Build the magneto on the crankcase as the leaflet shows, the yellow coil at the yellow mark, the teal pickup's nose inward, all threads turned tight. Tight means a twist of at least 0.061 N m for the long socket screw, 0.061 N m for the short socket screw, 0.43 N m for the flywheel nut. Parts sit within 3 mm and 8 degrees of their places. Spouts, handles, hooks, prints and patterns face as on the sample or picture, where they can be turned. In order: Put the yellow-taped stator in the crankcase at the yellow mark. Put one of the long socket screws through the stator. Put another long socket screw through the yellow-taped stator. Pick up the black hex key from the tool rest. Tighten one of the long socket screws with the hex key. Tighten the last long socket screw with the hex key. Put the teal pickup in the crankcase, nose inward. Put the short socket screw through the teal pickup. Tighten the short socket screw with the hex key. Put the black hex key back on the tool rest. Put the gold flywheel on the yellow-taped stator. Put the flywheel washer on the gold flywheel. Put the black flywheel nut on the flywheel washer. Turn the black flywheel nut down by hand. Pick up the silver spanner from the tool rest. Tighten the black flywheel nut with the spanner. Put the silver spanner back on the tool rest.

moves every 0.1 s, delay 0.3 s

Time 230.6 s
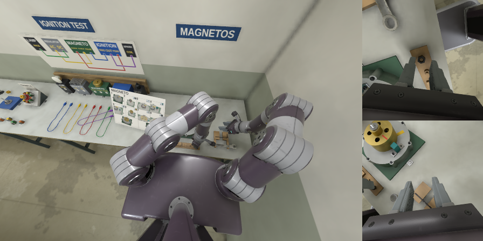C560 R572691349458579545573500568041e584580305 L527712320500600500440500420032e518586312

R498499499 L497499500
hold
hold
L499500499
hold
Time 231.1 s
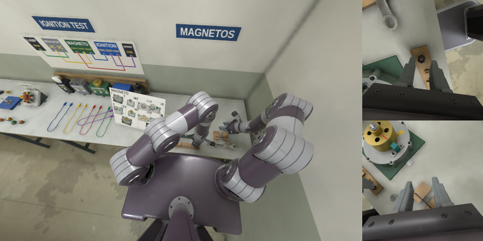C560 R572691349458579545573500568041e584580305 L527712320500600500440500420032e517586312

L500502499
L500505500
L500509500500501500500
L501512500
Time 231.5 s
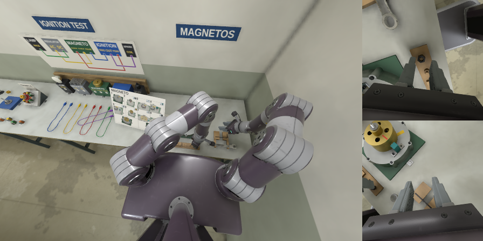C560 R572691349458579545573500568041e584580305 L527713320500600500440500420032e517587312

L500512499
L500509500
L499505499
hold
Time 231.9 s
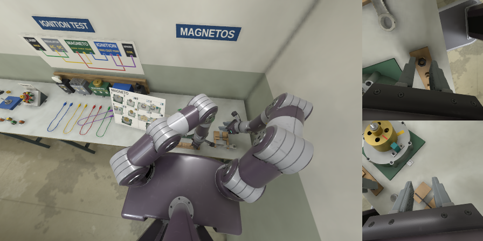C560 R572691349458579545573500568041e584580305 L528717321500600499440499420032e518591313

hold
hold
L500498500
L500498500501500500468
hold
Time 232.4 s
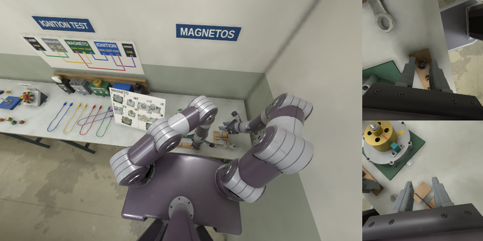C560 R572691349458579545573500568041e584580305 L527719320500600499440499420032e519593313

L499499500
L499499500500500500500
L499498500
L499495499500499500500
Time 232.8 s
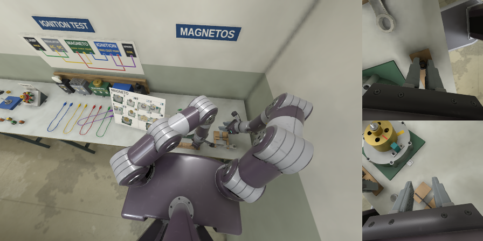C560 R572691349458579545573500568041e584580305 L528719321500600500440500420016e519593313

L498489500500497500500
L496477506500492500500
L494467513500485500500
L491461523500479500500
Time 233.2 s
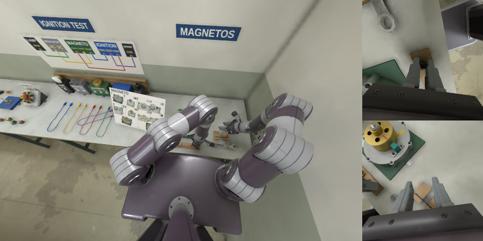C560 R572691349458579545573500568041e584580305 L528717321500600500441500419016e518591313

L488462531500475500500
L486466537500473500500
L485472540500473501500
L483476545500472501500
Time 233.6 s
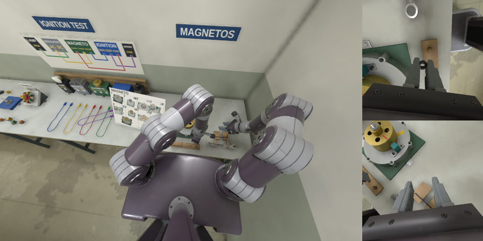C560 R572691349458579545573500568041e584580305 L525704328500600500461500408016e513581315

L481478550500470500500
L481485552500470500500
L482492549500471500500
L485499537501478501500
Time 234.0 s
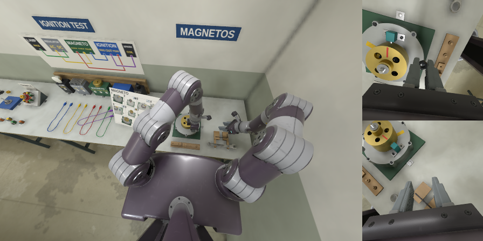C560 R572691349458579545573500568041e584580305 L518692348500600499505499400016e499572324

L490503523501485501500
L495504510501492500500
hold
hold
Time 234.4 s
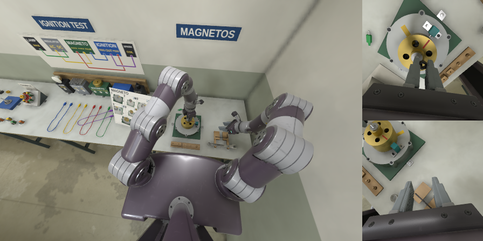C560 R572691348458579545573500568041e584580304 L512691364500600499537499407016e493575330

hold
L498502500500501500500
L497505500
L498506500
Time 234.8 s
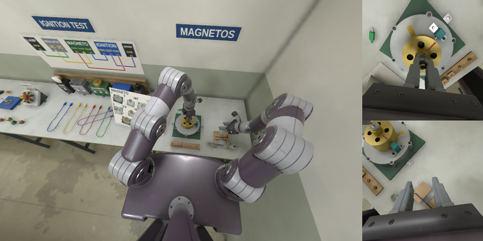C560 R572691348458579545573500568041e584580304 L512691365500600500540500408016e493576331

L499506499
L499506499
L499506499
hold
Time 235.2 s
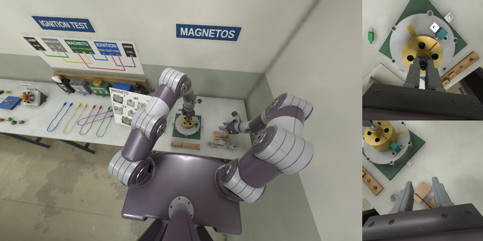C560 R572691348458579545573500568041e584580304 L511694365500600500539500408016e493578332

hold
hold
R499499500 L499500499500514500500
L499500499500529500500
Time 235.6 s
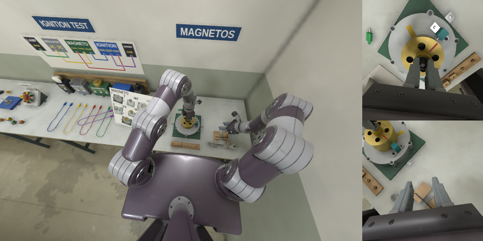C560 R572691349458579545573500568041e584580305 L511695365500600500539500408016e493579332

L499500499500543500500
L499500499500552500500
L499500499500557499500
L499500499500559499500
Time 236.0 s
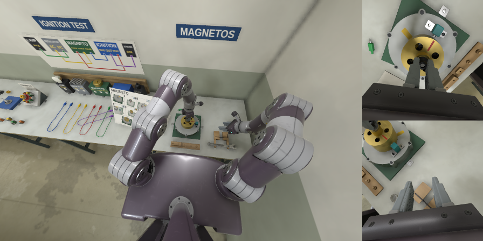C560 R572691349458579545573500568041e584580305 L511695365499600500504500400016e493579332

L499500499501559499500
L499500499501558500500
L499500499500557500500
L499500499500557500500
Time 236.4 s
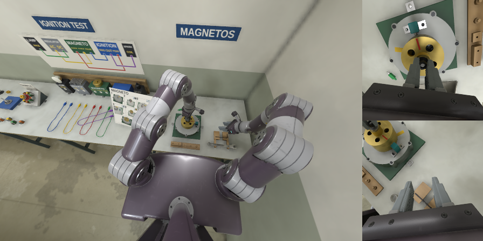C560 R572691349458579545573500568041e584580305 L511695365500600500429500430016e493579332

L499500499500558500500
L499500499500558500500
L499500499500558499500
L499500499500558499500
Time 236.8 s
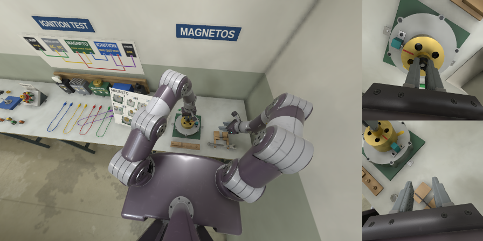C560 R572691349458579545573500568041e584580305 L511695365500600500400500505016e493579332

L499500499500557500500
L499500499501557500500
L499500499501558499500
L499500499500558500500
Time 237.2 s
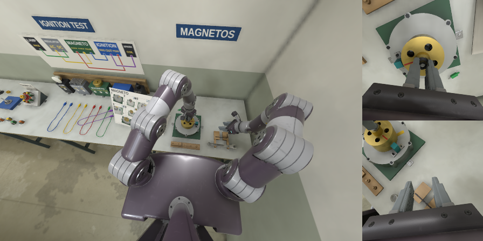C560 R572691349458579545573500568041e584580305 L511695365500600500429500570016e493579332

L499500499500558500500
L499500499500558500500
L499500499501558500500
L499500499501557499500
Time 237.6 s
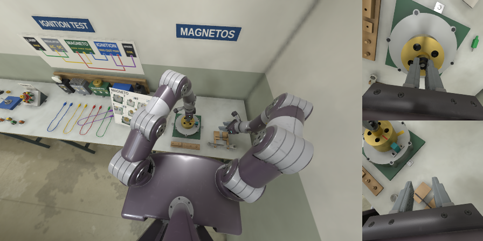C560 R572691349458579545573500568041e584580304 L511695365500600500515500599016e493580332

L499500499500557499500
L499500499500558499500
L499500499500558499500
L499500499500555500500
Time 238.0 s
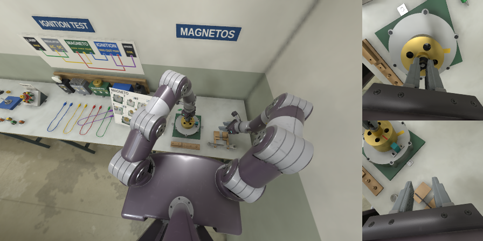C560 R572691349458579545573500568041e584580304 L511695365500600500583500556016e493580332

L499500499501544499500
L499500499500530499500
L499500499500515500500
L499500499500505500500
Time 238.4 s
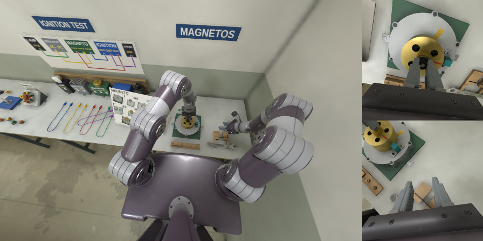C560 R572691349458579545573500568041e584580304 L511695365500600500599500484016e493580332

hold
hold
L499500499500500500511
hold
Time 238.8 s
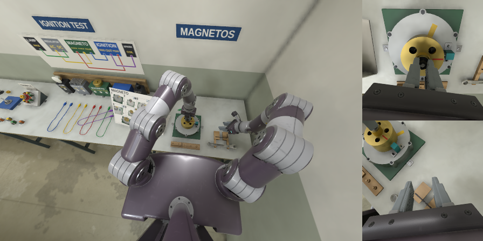C560 R572691349458579545573500568041e584580305 L511695365500600500595500470016e493580332

hold
hold
L499498500500496500500
L499498500500482500500
L499498499500466500500
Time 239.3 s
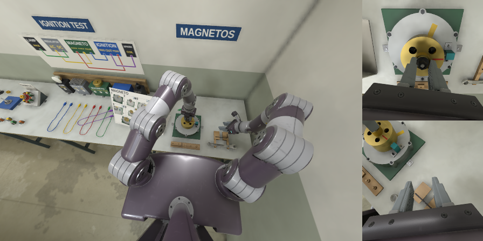C560 R572691349458579545573500568041e584580304 L511696365500600500595500470027e493580332

L499499499500453500500
L499499499500444500500
L499499499500440500500
L499499499500440500500
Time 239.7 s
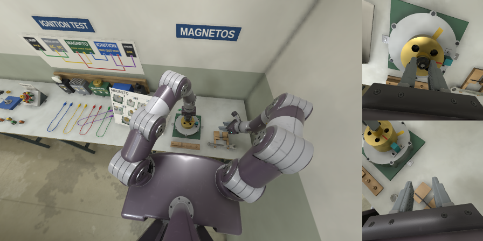C560 R572691349458579545573500568041e584580304 L511695365500600500599500513027e493580331

L499499499500440500500
L499499499500440500500
L499500499500439500500
L499500500499439500500
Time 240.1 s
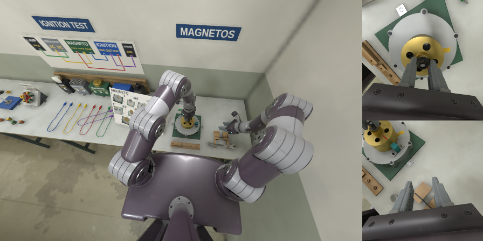C560 R572691349458579545573500568041e584580304 L511695365501600500555500584027e493580331

L499499500499440500500
L499499499500440500500
L499499499500440501500
L499499499499439500500
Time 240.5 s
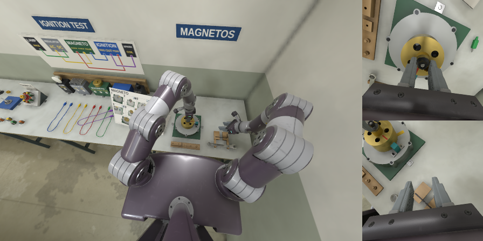C560 R572691349458579545573500568041e584580304 L511695365500600500471500596027e493580331

L499499499500439500500
L499499499500440500500
L499499499500440500500
L499499499500439500500
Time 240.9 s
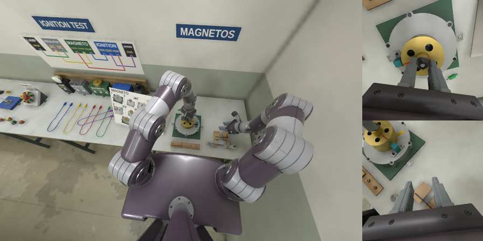C560 R572691349458579545573500568041e584580304 L511695365500600500408500539027e493580331

L499499499500439500500
L499499499500440500500
L499499499500440500500
L499499499500439500500
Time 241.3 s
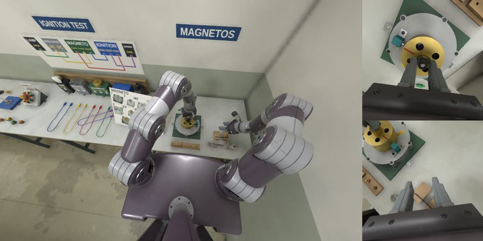C560 R572691349458579545573500568041e584580304 L511695365499600500411500455027e493580331

L499499499500439500500
L499499499500442500500
L499499499500457500500
L499499499500473500473
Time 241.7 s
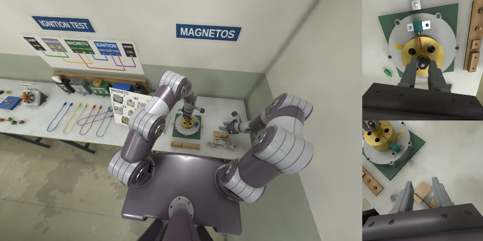C560 R572691349458579545573500568041e584580304 L511695365499600500478500403027e493580331

L499500499500488500500
hold
hold
L499500499500502500500
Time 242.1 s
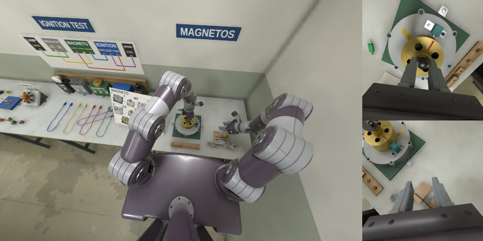C560 R572691349458579545573500568041e584580304 L511695365499600500522500402016e493580331

L499500499500514499500
L499500499500530499500
L499500499500545500500
L499500499500555500500
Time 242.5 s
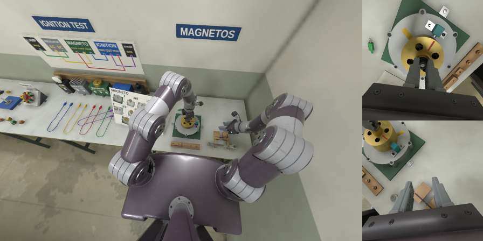C560 R572691349458579545573500568041e584580304 L511695365500600500515500401016e493580331

L499500499500559499500
L499500499500560499500
L499500499500560499500
L499500499501561500500
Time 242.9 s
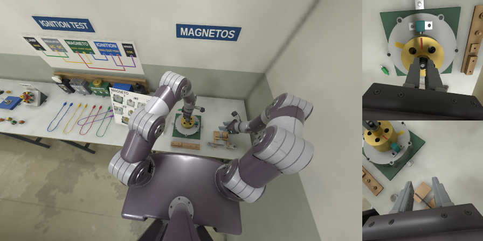C560 R572691349458579545573500568041e584580305 L511695365499600500445499417016e493580331

L499500500501561499500
L499500500500560499500
L499500500500560500500
L499500500500561500500
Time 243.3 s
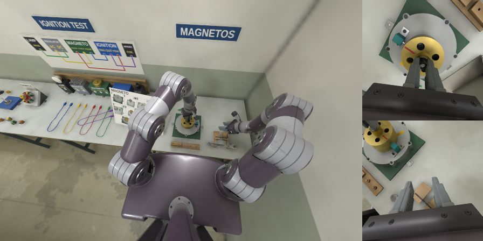C560 R572691349458579545573500568041e584580305 L511695365500600500401500489016e493580331

L499500500500561500500
L499500499501560499500
L499500499501560499500
L499500499500560500500
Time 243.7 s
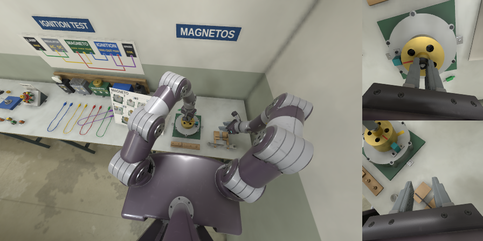C560 R572691349458579545573500568041e584580305 L511695365500600500421500561016e493581331

L499500499500561500500
L499500499501561500500
L499500499501561499500
L499500499500560499500
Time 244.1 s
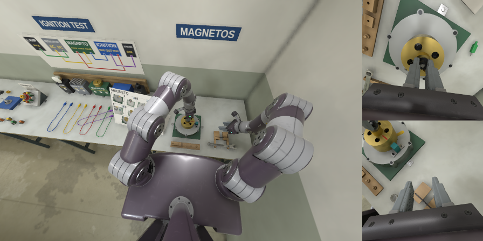C560 R572691349458579545573500568041e584580304 L511696365500600500506500600016e492581331

L499500499500560500500
L499500499501561500500
L499500499500561499500
L499500499500558499500
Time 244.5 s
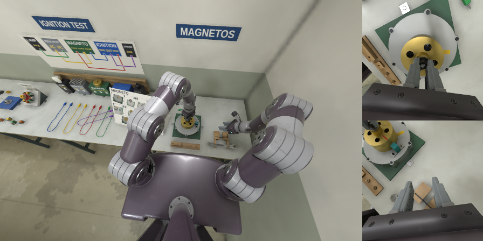C560 R572691349458579545573500568041e584580304 L511696365500600500580500560016e492581331

L499500499500546499500
L499500499500531500500
L499499499500516500500
hold
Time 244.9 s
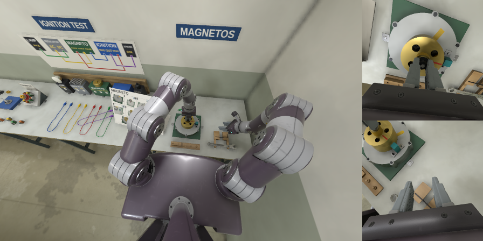C560 R572691349458579545573500568041e584580304 L511696365500600499599500484016e492581331

hold
hold
L499499499500500499511
hold
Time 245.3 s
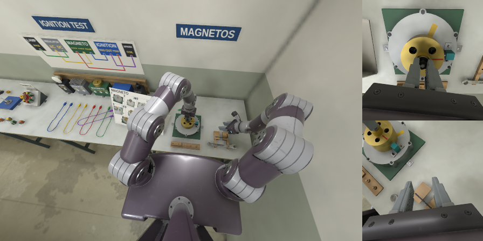C560 R572691349458579545573500568041e584580304 L511696365500600499596500470016e492581330

hold
hold
L499500499501491500500
L499500499500474500500
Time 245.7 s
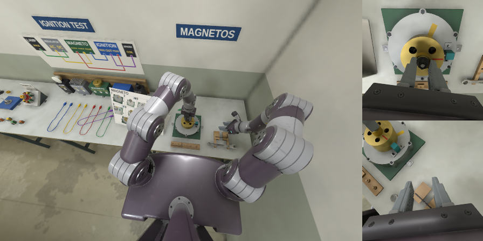C560 R572691349458579545573500568041e584580304 L511696365500600499595500470027e492581331

L499499499500458500500
L499499500500447500500
L499499500500442501500
L499499499500440501500
L499499499500440500500
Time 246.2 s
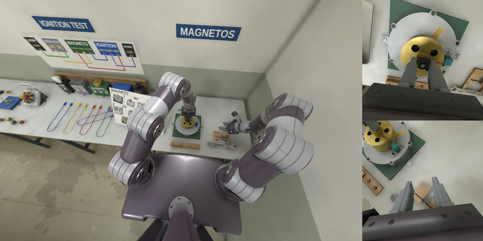C560 R572691349458579545573500568041e584580304 L511696365500600500600500503027e492581331

L499499499500440500500
L499499499500439500500
L499499499500439500500
L499499499499440500500
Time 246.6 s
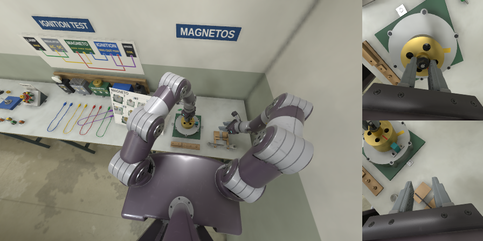C560 R572691349458579545573500568041e584580304 L511696365500600500555500584027e492581330

L499499499499440500500
L499499499500439500500
L499499500500439500500
L499499499500440500500
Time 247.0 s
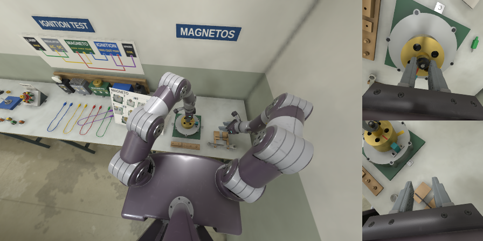C560 R572691349458579545573500568041e584580304 L511696365500600500471500596027e492581330

L499499499500440500500
L499499499500439500500
L499499499500439500500
L499499499500440500500
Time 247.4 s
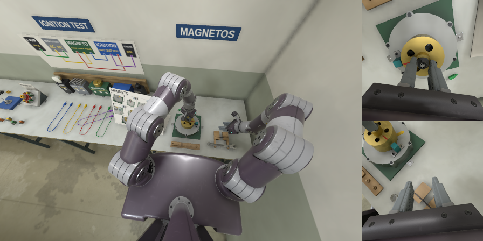C560 R572691349458579545573500568041e584580304 L511696365500600500413500549027e492581330

L499499500500440500500
L499499500500439500500
L499500499500439500500
L499500499500440500500
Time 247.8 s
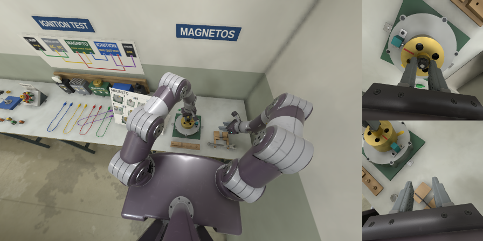C560 R572691349458579545573500568041e584580304 L511696365499600500411500455027e492581330

L499499499500440500500
L499499499500448500500
L499499499500465500500
L499499499500481500473
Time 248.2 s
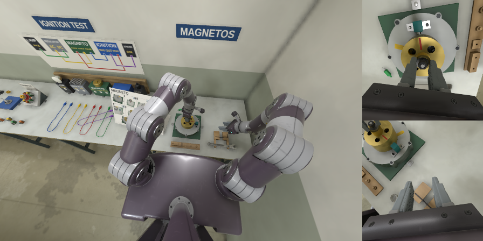C560 R572691349458579545573500568041e584580304 L511696365499600500477500403027e492581330

hold
hold
hold
hold
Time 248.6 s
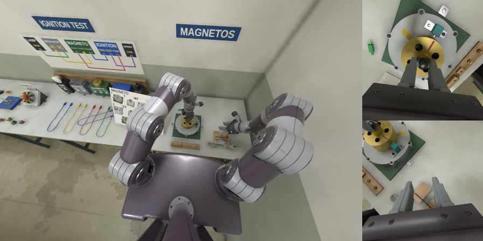C560 R572691349458579545573500568041e584580304 L511696365499600500522500403027e492581330

hold
hold
hold
L499499499500507500500
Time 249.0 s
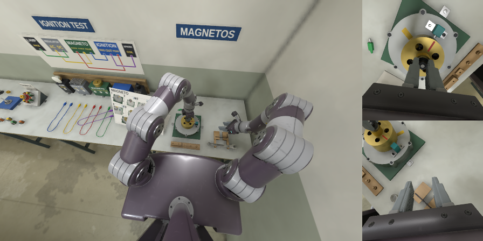C560 R572691349458579545573500568041e584580304 L511696365499600500522500402016e492581330

L499499499500521500500
L499499499500537499500
L499499499500551499500
L499499499500558500500
L499499499500560500500
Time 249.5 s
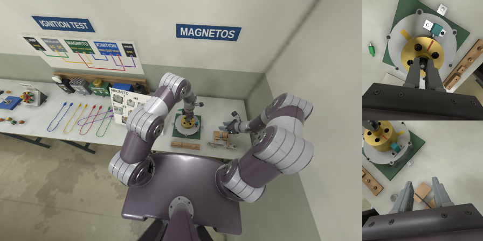C560 R572691349458579545573500568041e584580304 L511696365499600500502500400016e492581330

L499499499500560499500
L499499499500560499500
L499499500500560499500
L499499500501561500500
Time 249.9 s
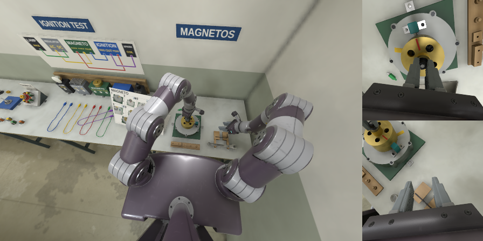C560 R572691349458579545573500568041e584580304 L511696365499600500428499431016e492581330

L499499500501561499500
L499499500500561499500
L499499500500560500500
L499499500501560500500
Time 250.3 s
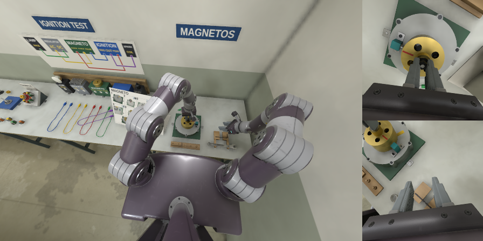C560 R572691349458579545573500568041e584580305 L511696365500600500401500511016e492581330

L499499500501561499500
L499499499501561499500
L499499499501560500500
L499499499501560500500
